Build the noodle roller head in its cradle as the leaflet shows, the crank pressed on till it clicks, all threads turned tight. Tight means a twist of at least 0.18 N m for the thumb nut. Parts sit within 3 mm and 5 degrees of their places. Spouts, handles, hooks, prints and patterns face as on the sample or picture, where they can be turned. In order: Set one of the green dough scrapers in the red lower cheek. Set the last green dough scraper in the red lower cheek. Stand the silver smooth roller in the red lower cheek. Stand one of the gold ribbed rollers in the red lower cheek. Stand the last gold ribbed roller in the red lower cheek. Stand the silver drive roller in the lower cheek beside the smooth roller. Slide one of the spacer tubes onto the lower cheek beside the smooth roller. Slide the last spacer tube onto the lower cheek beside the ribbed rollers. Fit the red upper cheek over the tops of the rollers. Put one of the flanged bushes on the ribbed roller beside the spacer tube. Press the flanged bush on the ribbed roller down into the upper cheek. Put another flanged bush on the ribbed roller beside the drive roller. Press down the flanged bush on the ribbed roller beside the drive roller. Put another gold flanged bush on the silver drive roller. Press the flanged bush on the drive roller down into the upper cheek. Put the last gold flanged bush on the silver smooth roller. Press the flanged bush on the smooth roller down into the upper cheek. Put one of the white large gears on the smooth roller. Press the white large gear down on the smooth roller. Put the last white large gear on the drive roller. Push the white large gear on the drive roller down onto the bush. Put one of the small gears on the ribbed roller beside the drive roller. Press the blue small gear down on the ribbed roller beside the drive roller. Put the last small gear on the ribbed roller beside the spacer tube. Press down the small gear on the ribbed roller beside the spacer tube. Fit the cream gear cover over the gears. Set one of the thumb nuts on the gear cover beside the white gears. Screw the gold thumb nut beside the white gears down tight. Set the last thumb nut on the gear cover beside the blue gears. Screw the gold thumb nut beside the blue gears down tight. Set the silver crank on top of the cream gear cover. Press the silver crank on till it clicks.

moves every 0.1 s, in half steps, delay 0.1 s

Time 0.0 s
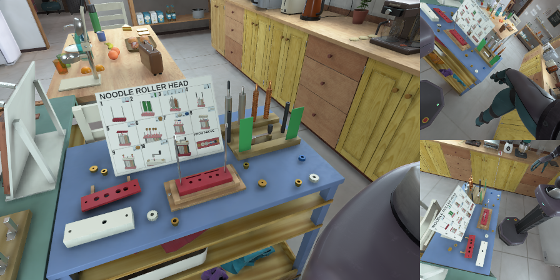C537 R631563336500600500443500582096t515488623i521606624m504606625r487607622l472604602e584454319

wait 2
Ri501500500r500489501l500498501
Ri502500500m501500500r500458494l502476507
Rm502500500r502437467l506446496
Rm502500500r503451448l507440468
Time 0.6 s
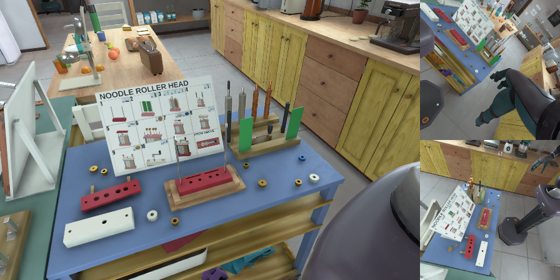C537 R631563336500600500443500582096t515488623i523605624m505606625r487575619l473587608e584454319

Ri501500500r502479458l505464455
Rl501490466
hold
Rr500500498l500502495
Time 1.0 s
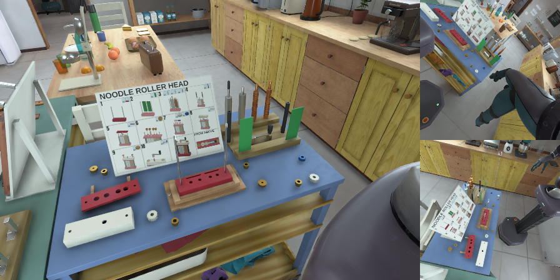C537 R631563336500600500443500582096t515488623i524605624m506606625r490539570l478538564e584454319

Rr500500498l500501497 B499496494
Rr500500498l501500498 B498487480
Rr500500498 B496474462
R507502503 B494464447
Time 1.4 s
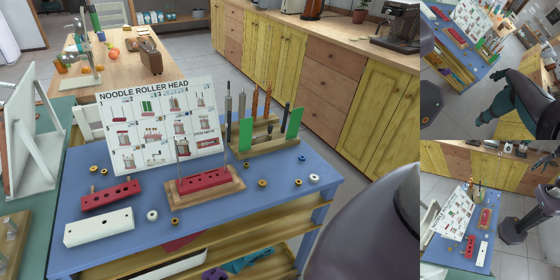C537 R635563334500600500447500585096t515488623i524605624m506606625r490539568l479539560e586454319

B492459439
Rr500501499 B492460440
B494466449
B496476463
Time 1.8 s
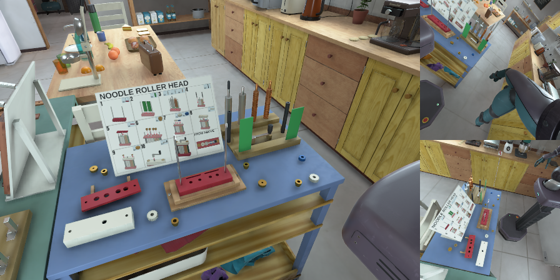C537 R661563331500600500462500593096t515488623i524605624m506606625r490540567l479539560e608455324

B498489482
hold
hold
hold
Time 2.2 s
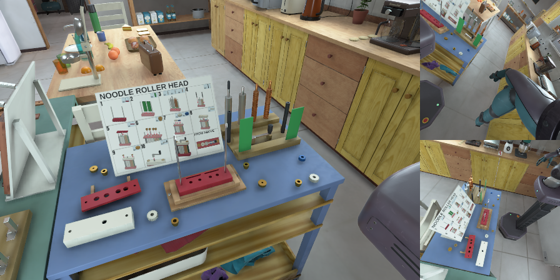C537 R667563328500600500467500594096t515488623i524605624m506606625r490540567l479539560e617454324

hold
hold
hold
hold
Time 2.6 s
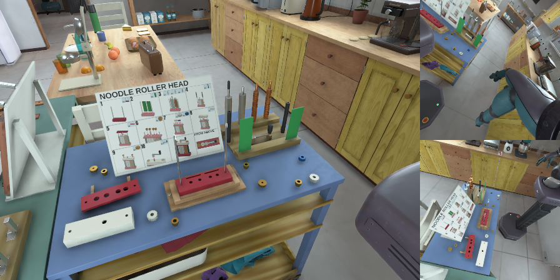C537 R667563328500600500467500594096t515488623i524605624m506606625r490540567l479539560e617455324

hold
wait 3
R490498511t500511501i500485501m500488500
R480498528
R460506552503500501500t500513501i500488500m500488500
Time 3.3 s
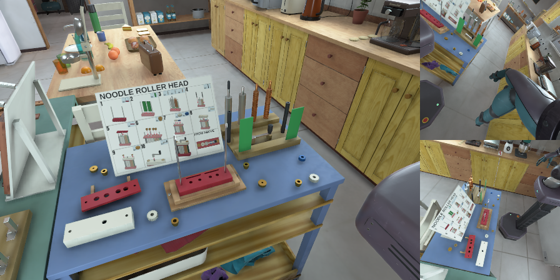C537 R667563328500600500467500594096t515491624i524601625m506603625r490540567l479539560e617454324

R444516575t500512500i500489500m500488500
R429528592t500512500i500488500m500488500
R424534603503500501500t500511500i500489500m500488500
R420536605t500511500i500488500m500488500
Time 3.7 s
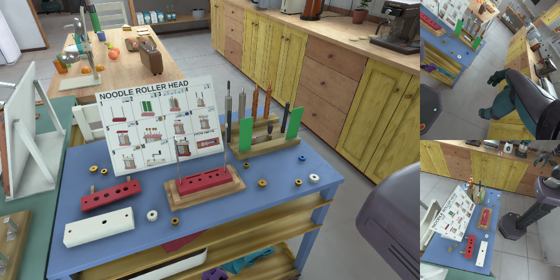C537 R659565339500600501467499594062t515508624i524582626m506586625r490540567l479539560e610453322

R420538605504500502500t500510500i500488500m500488500
R420538605504500502500t500510500i500494500m500488500
R420538605506500501500t500510500i500494500m500495500
R420538605t500502500i500499500m500498500
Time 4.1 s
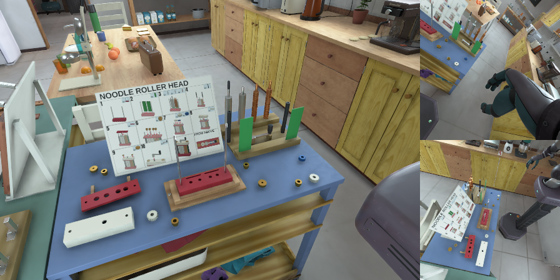C537 R646572357499600502466497594034t515520625i524569626m506570626r490540567l479539560e606452323

R422538604504500499500t501509498i499492498m500494498r500500498l500500499
R422538604504500502500t500503500i500499500m500497500r500500499l500501500
R423538605504500502500t501510498i500495499m500496499r500500499l500500499
R421538606506500501500t499499501i501502501m500501501r500500501l500500501
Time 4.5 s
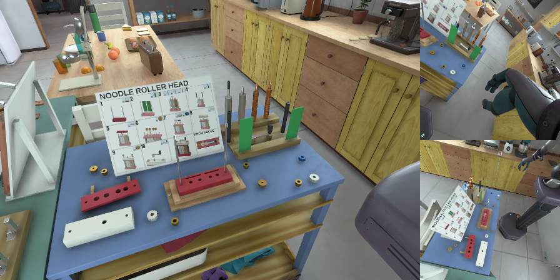C537 R632578374498600504466496594020t516529624i523563625m506565625r490540566l479539559e604454329

R421538606
R421538606506500501500
R421538606t500499500i500501500
R421538606506500501500
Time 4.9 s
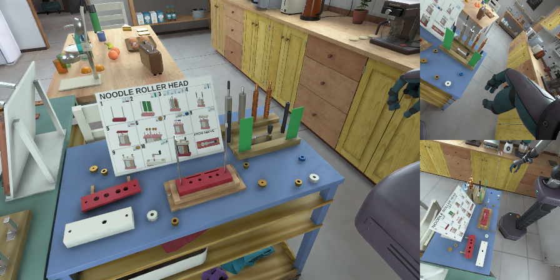C537 R619585392498600506466494594022t515528625i524565626m506565625r490540566l479539560e601457339

R421538606
R423536605506500501500
R423536605506500501500
R423536605
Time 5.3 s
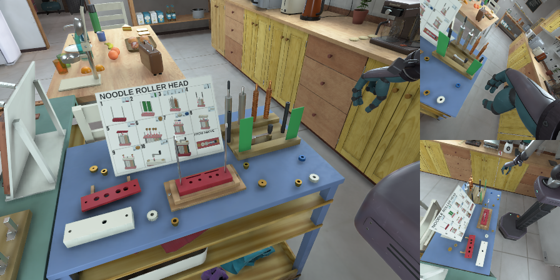C537 R606591410497600507466492594022t515528624i524565625m506565626r490540567l479539560e596463350

R421538606506500501500
R423538605
R422538604506500501500
R426540599
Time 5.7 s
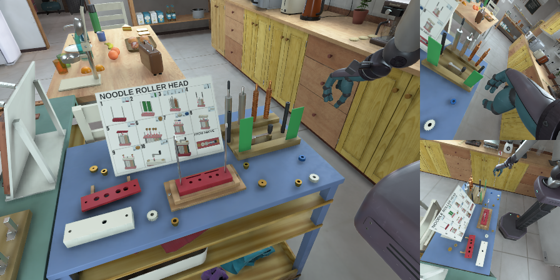C537 R592598428496599509466490594022t515528624i524565625m506565626r490540567l479539560e591471360

R430542594
R442544579504500502500
R454546561
R472542537
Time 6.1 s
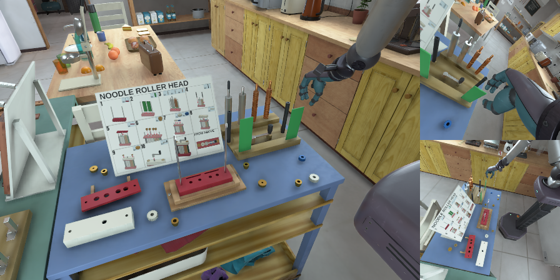C537 R580605444496599511466488593022t515528624i524565625m506565626r490540567l479539560e586481369

R484534520
R495520508
hold
R502502499
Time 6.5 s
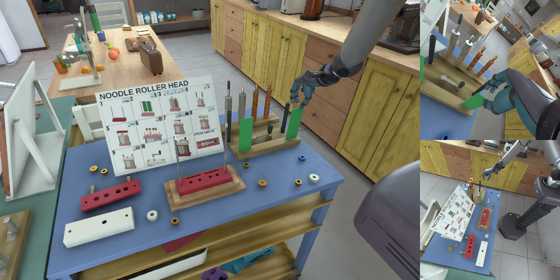C537 R576611449495599512466487593022t515528624i524565625m506565626r490540567l479539560e583488374

hold
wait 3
R502498496
hold
hold
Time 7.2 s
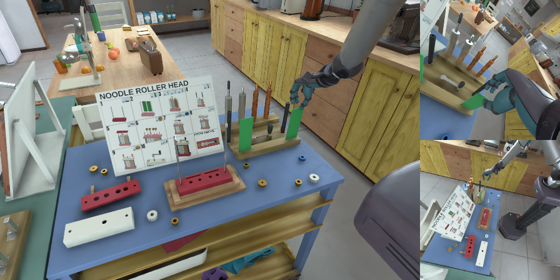C537 R576612449495599512466487593022t515528624i524565625m506565626r490540567l479539560e583488374

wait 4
R503514498502500499500t500505500i500495500m500495500
R505530497
R503540498t500505500i500494500m500494500
R502536499t500504500i500494500m500494500
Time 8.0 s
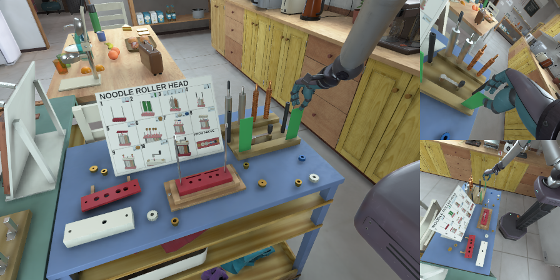C537 R577614449496599512466487593015t515532624i524562626m506562626r490540567l479539560e582490375

R501526497t500504500i500494500m500494500
R502512496t500504500i500494500m500494500
Rt500504500i500494500m500494500
hold
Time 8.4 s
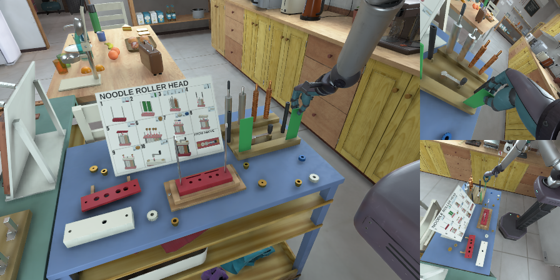C537 R577619449496599513466487593003t515537624i524555626m506555626r490540567l479539560e580494377

Rt501515494i497492496m500493495r500500498l500500498
R502500499t504531485i495486492m499487491r500500497l501500497
Rt506541476i494481489m498482487r500500497
Rt506538477i496480489r500500497l501501497
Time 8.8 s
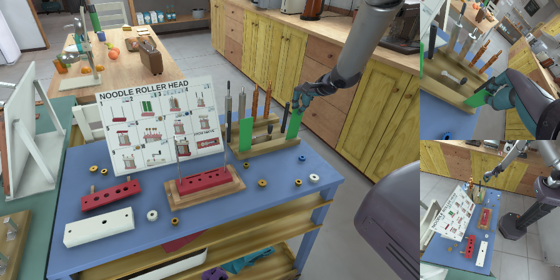C537 R577619448496599513466487593000t515539624i523552625m508552625r490540565l479539558e580494377

Rt506538477i495479489m496480488r500500497
Ri494479490r500500497l500500498
Rt506538478l501498499
hold
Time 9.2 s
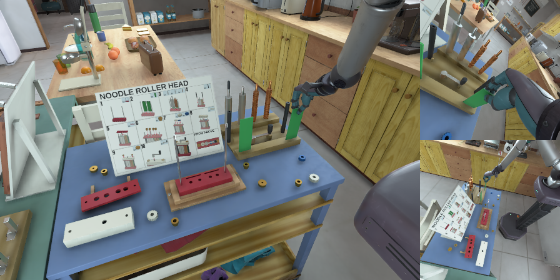C537 R577619449496599513466487593000t515540623i524552626m507553625r490540561l479540555e580494377

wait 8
R501482497
R501460497
R501430497e512448471
R501406497e522432457
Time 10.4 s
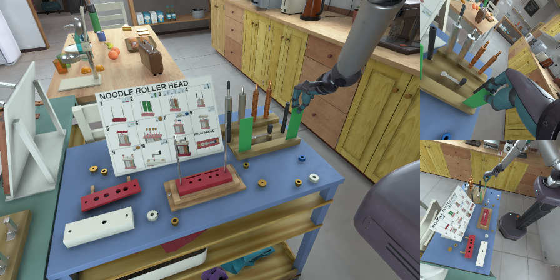C537 R577617449496599513466487593000t515540624i524552626m507552625r490540560l480538555e581492376

R495384496e532418443
R487372492e542410432
R464376478e528414426
R438396464
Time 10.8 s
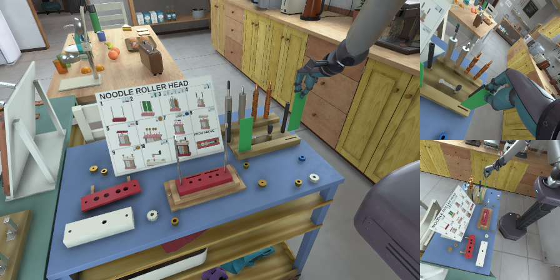C537 R576600448496599513466487593000t515540624i524552626m507552625r490540560l480538555e585479367

R408434450499500498500
R388472439
R380502433497500499500
R377516432
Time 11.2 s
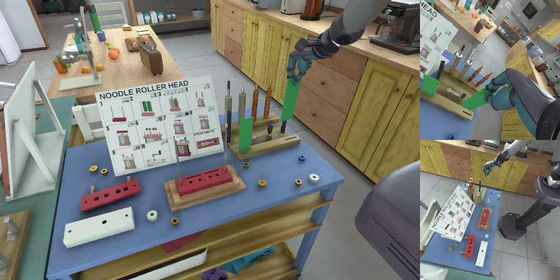C537 R563586441496599513466487593000t515540624i524552626m507552625r490540560l480538555e581469356

R377518432
R377520432
R379522431
R379522431499500498500
